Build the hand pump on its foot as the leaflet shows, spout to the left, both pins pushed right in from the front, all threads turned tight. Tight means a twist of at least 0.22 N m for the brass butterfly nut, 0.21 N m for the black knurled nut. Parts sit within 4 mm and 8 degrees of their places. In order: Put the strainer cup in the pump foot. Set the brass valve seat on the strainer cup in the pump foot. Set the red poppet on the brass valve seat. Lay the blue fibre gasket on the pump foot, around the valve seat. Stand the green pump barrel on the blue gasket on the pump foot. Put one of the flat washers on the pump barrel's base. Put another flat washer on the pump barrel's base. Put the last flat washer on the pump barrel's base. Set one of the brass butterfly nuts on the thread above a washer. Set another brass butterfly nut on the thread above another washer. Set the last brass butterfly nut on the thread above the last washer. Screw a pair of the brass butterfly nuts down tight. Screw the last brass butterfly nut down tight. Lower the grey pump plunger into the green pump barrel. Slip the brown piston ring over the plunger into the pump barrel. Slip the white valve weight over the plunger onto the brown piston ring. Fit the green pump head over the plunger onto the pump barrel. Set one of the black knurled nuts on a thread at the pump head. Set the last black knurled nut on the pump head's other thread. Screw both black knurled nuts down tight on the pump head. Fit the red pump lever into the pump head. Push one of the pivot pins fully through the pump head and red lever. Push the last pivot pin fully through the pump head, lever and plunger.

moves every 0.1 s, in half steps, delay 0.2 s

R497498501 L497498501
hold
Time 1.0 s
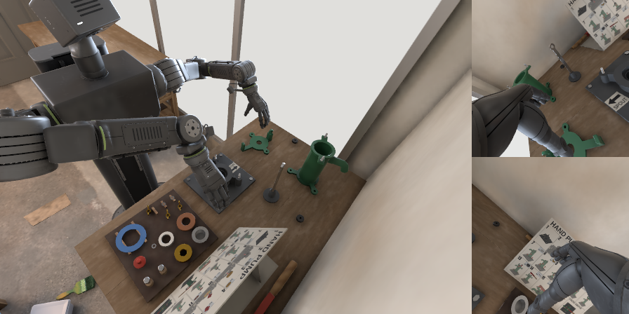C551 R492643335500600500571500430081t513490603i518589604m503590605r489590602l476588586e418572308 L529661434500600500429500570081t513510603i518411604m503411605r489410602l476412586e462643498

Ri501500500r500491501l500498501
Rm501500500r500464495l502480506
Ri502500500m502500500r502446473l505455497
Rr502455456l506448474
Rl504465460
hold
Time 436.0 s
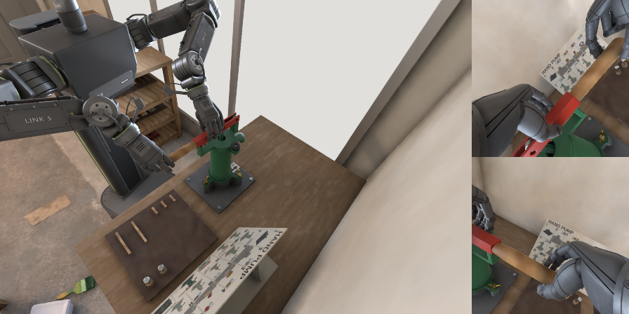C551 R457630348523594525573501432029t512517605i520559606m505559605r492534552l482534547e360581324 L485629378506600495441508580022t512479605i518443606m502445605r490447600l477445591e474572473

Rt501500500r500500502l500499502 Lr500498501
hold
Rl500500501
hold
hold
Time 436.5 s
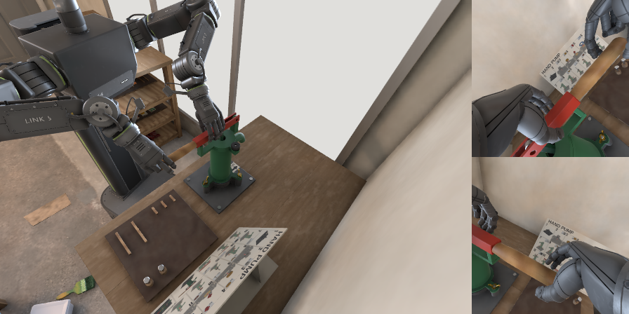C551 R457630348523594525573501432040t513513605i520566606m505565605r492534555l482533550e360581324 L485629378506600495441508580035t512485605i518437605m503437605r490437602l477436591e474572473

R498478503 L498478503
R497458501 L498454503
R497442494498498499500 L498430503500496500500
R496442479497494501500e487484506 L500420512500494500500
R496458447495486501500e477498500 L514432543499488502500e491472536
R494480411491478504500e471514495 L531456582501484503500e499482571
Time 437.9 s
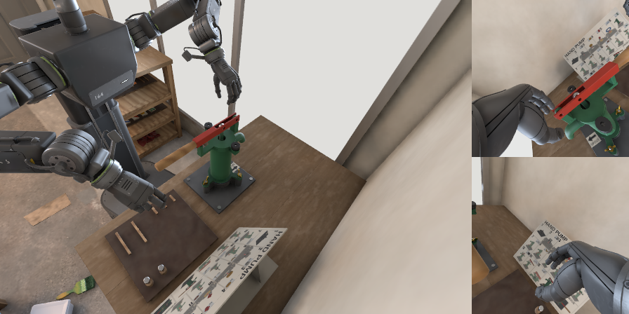C551 R455632319511598518591497458040t513513605i520566606m505565605r492534555l482533550e353588322 L498616409503600496426505567035t512484605i518437605m503437605r490437602l477436591e473570503

R495622453486468504500 L547562619505480503500e485552586
R495622453485470505500 L546562617505482503500e483552578
R496622454485470505500 L542560607503482502500e481550570
R496622454485468503500 L536554594502484504500e479544560
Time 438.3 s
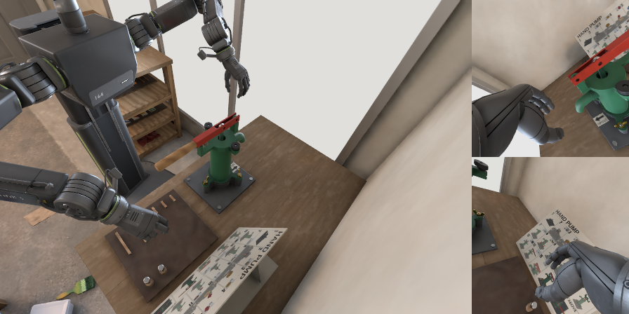C551 R454652310506599512597497476040t513513605i520566606m505565605r492534555l482533550e356595320 L506625430502600498418503558035t512484605i518437605m503437605r490437602l477436591e471578519

R495622456485468503500 L523536564
R494622455485470503500 L511518534
R495612465489476503500
R495598476492484502500
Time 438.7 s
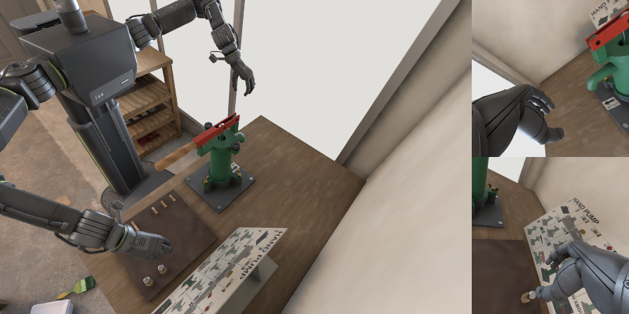C551 R454673302502600505600498494040t513513605i520566606m505565605r492534555l482533550e362605320 L513634446500600499413500550035t512484605i518437605m503437605r490437602l477436591e468585530

R496564491
R497532498
L496498502
hold
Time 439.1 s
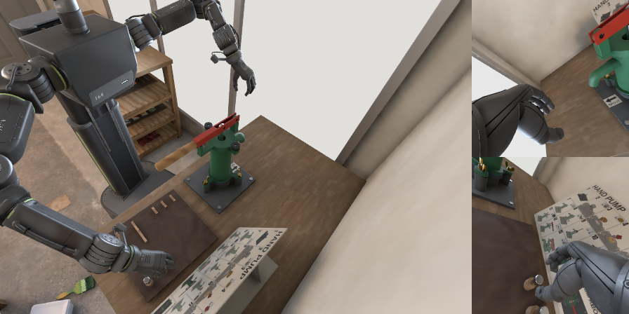C551 R453690296500600500600500506040t513513605i520566606m505565605r492534555l482533550e368616322 L514635447500600500413500550035t512484605i518437605m503437605r490437602l477436591e467586531

hold
hold
hold
hold
L498500499
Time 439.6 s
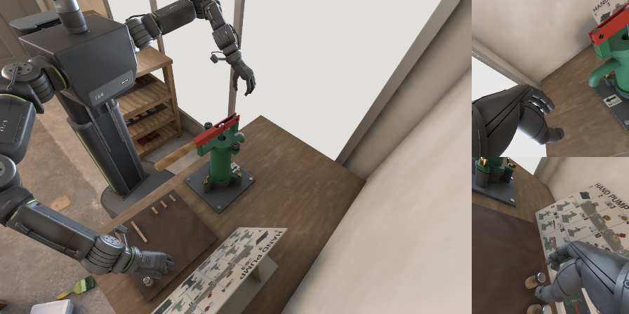C551 R453692296500600500600500506040t513513605i520566606m505565605r492534555l482533550e369617322 L513635447500600500413500550035t512484605i518437605m503437605r490437602l477436591e467586531

hold
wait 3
R499508502t500505500i500495500m500495500
R497520501t500511498i499494499m500495499e514512504
R497528501t500502500i500497500m500498500e515514506
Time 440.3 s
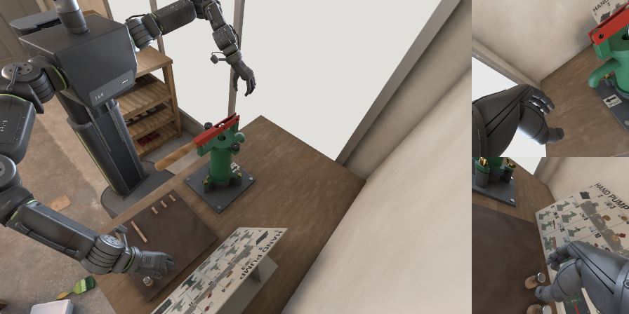C551 R453692296500600500600500506040t513513605i520566606m505565605r492534555l482533550e369617322 L513635447500600500413500550035t512484605i518437605m503437605r490437602l477436591e468586530

R497526501t500507499i500495499m500497499
Rt501517496i499490498m500491498r500500498l500501498
R498508503t500499500i500499500m500499500r500499500l500500501
Ri500503501l500500501
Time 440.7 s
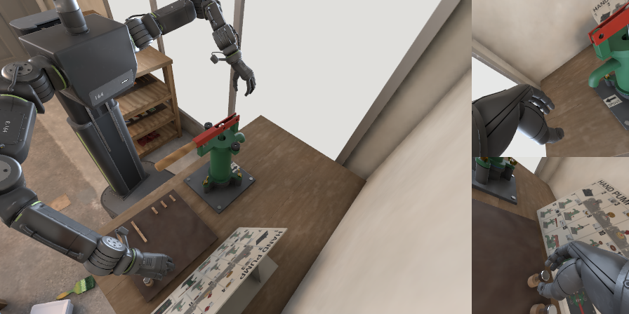C551 R453695296500600500600500506030t513519604i520561605m505562605r492534555l482533550e370619322 L513635447500600500413500550035t512484605i518437605m503437605r490437602l477436591e468586530

Rt499489502i501506501
Rm500502501
Ri500501500
hold
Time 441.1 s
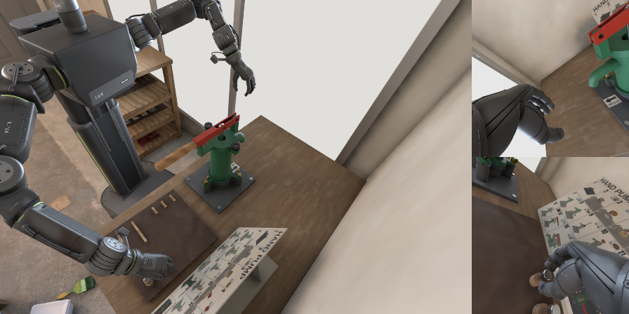C551 R453697296500600500600500506028t513520604i520560606m505560605r492533555l482533550e370620323 L513635447500600500413500550035t512484605i518437605m503437605r490437602l477436591e468586530

hold
Rt500501500
hold
hold
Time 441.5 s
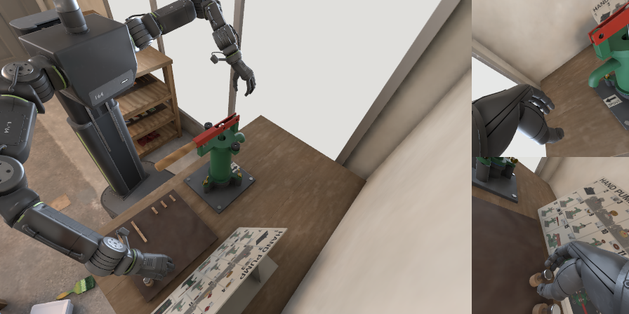C551 R453697296500600500600500506031t512517605i520561606m505561605r492533555l482533550e370620323 L513635447500600500413500550035t512484605i518437605m503437605r490437602l477436591e468586530

hold
hold
hold
Rt500502500i500498500m500498500
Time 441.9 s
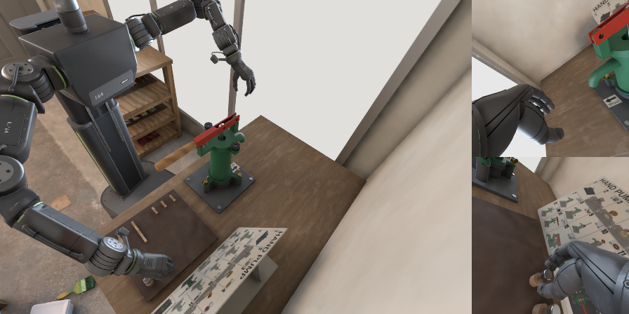C551 R453697296500600500600500506030t512518605i520561606m505561605r492533555l482533550e370619323 L513635447500600500413500550035t512484605i518437605m503437605r490437602l477436591e468586530

Rt500505500i500494500m500495500
Rt500505500m500495500
Rt500505500i500494500m500495500
Rt500504500i500494500m500495500
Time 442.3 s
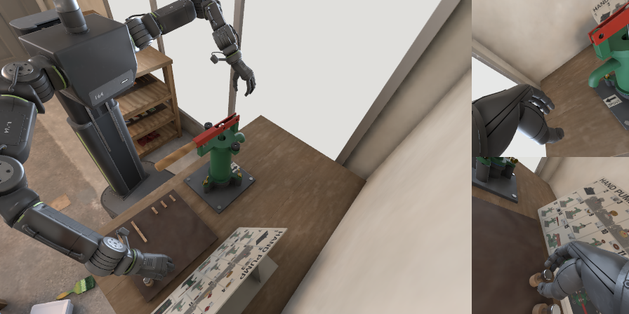C551 R453697296500600500600500506028t512519605i520560606m505560605r492533555l482533550e370619323 L513635447500600500413500550035t512484605i518437605m503437605r490437602l477436591e468586530

Rt500504500i500494500m500495500
Rt500504500i500494500m500495500
Rt500501500i500497500
Rt501507498i499497498m500497498l500500499
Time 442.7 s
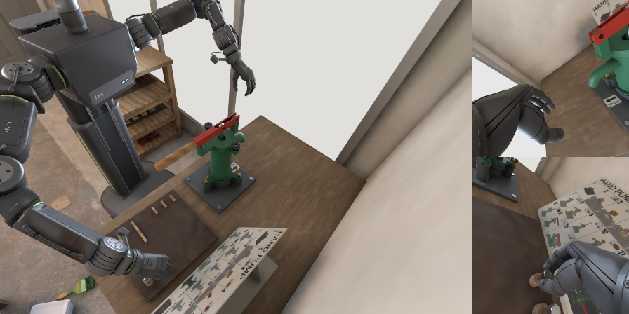C551 R453697296500600500600500506015t513525605i520552606m505553605r492533555l482533550e370619323 L513635447500600500413500550035t512484605i518437605m503437605r490437602l477436591e468586530

Rt501514495i499494497m500495497r500500498l500500498
Rt502519493i498492496m499493496l501500498
Rr500500497l501500498
Ri498490497m499492496l501501498
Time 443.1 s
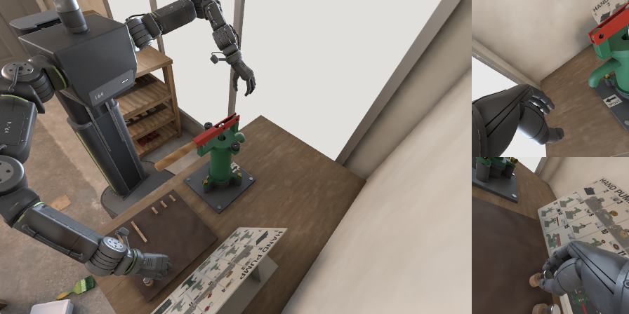C551 R453697296500600500600500506011t513526604i520550605m505551605r492533555l482533549e370620323 L513635447500600500413500550035t512484605i518437605m503437605r490437602l477436591e468586530

Rr500500498
Rr500500498l500500498
hold
Rr500500498l500500498
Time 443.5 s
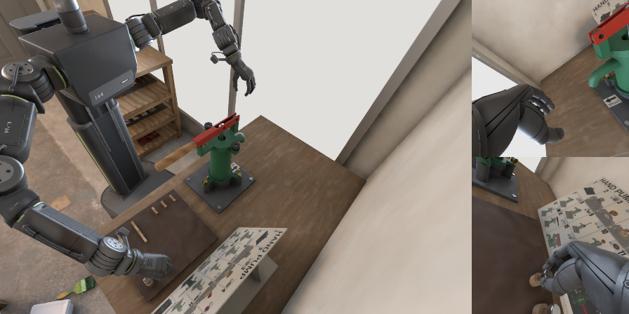C551 R453697296500600500600500506010t513528604i520550605m504551605r492533552l483533547e370620323 L513635447500600500413500550035t512484605i518437605m503437605r490437602l477436591e468586530

R497490501
R497472501
R498452503500498500500m501492497r499501498l500501498
R497442512497494498500
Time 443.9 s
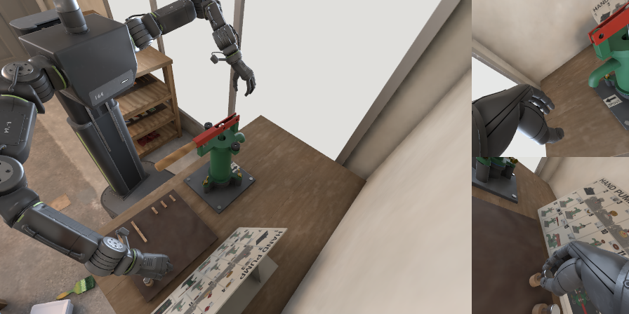C551 R453696296500600500600500506010t513528604i520550606m504550605r492533550l482533545e370619323 L513635447500600500413500550035t512484605i518437605m503437605r490437602l477436591e468586530

R497442526490488497500
R495452545481482493500
R492464562473476491500r500501499l500501499e468454491
R491470571468472491500
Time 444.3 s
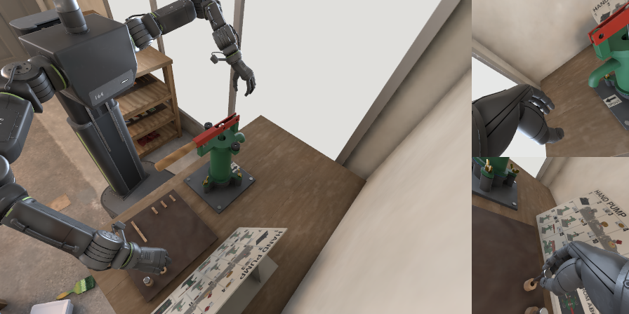C551 R453687298501600496600499510010t513528604i520550606m506551605r491534548l482534543e367615321 L513635447500600500413500550035t512484605i518437605m503437605r490437602l477436591e468586530

R490474577468470491500
R490474577469468489500e471478495
R490474577468468488500r500502500e470492496
R490474577468470488500
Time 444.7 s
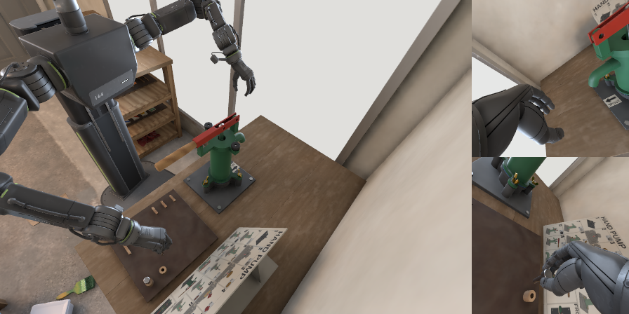C551 R452683308507598481597497523010t513528604i520550606m506551605r492535547l482535543e361607320 L513635447500600500413500550035t512484605i518437605m503437605r490437602l477436591e468586530

R493472581466470487500
R495470585465472484500
R497468586466474483500
R499462590466478478500
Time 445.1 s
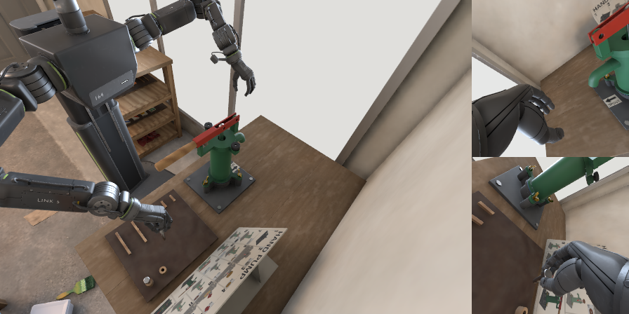C551 R451678322520591463590498543010t513528604i520550606m506551605r492537547l482535542e356606320 L513635447500600500413500550035t512484605i518437605m503437605r490437602l477436591e468586530

R503458592467480474500
R506454594467484469500
R510452596470486469500
R513448598472490465500
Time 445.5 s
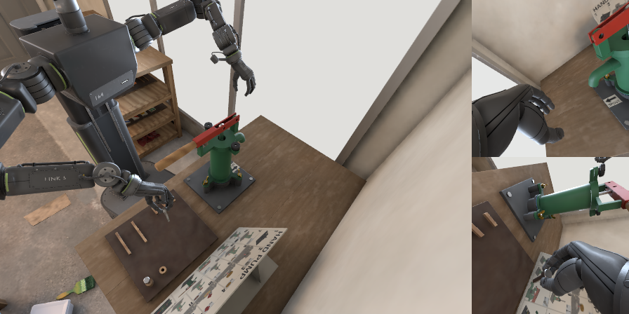C551 R452672336536579450584497554010t513528604i520550606m506551605r492537547l482535542e352610320 L513635447500600500413500550035t512484605i518437605m503437605r490437602l477436591e468586530

R517448600474492462500
R518446598475494460500e553534508
R518446598476496461500
R518446598475496460500
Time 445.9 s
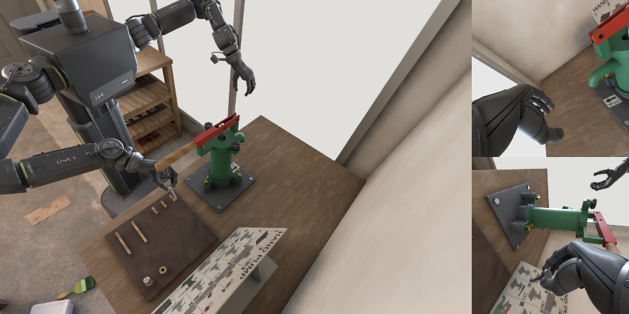C551 R455663352552561440579491560010t513528604i520550606m506551605r492537547l482535542e356616320 L513635447500600500413500550035t512484605i518437605m503437605r490437602l477436591e468586530

R518448598475496460500
R518448598475494460500
R519448596474494462500
R519450596475494463500e574568545
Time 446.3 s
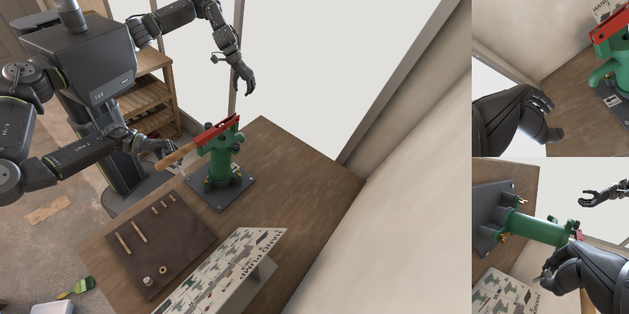C551 R459653368565538435575482564010t513528604i520550606m506551605r492537547l482535542e367622323 L513635447500600500413500550035t512484605i518437605m503437605r490437602l477436591e468586530

R519450596474494462500e560586556
R517450595474494462500e545602565 L497498501
R520448597473494463500e540604574
R528448599473494466500t503516495i498489496m499492497e541600586
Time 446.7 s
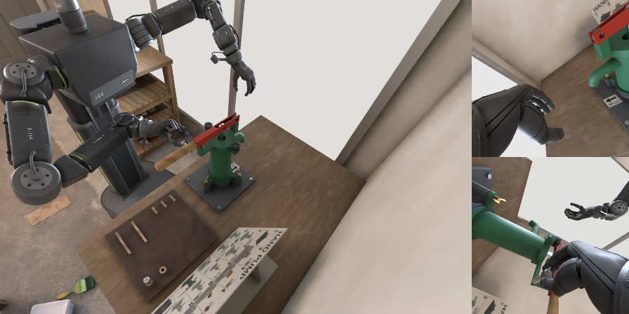C551 R463645382573517433569477569010t513528604i520550606m506551605r492537547l482535542e380633329 L514635447500600500413500550035t512484605i518437605m503437605r490437602l477436591e468586530

R543450601478496474500e547592599
R564458597485500487500e557582614
R583466589492504502500e568562622
R599474580500506516500
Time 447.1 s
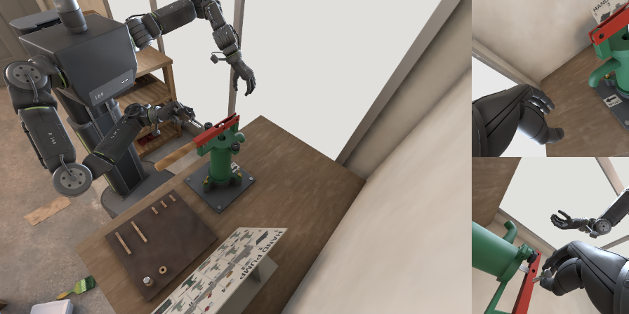C551 R469635401575491435562475575010t513527604i521550606m505550605r492537547l482535542e388650343 L513635447500600500413500550035t512484605i518437605m503437605r490437602l477436591e468586530

R603482562505506524500
R594488529505504519500
R574494499504500514500
R545496487
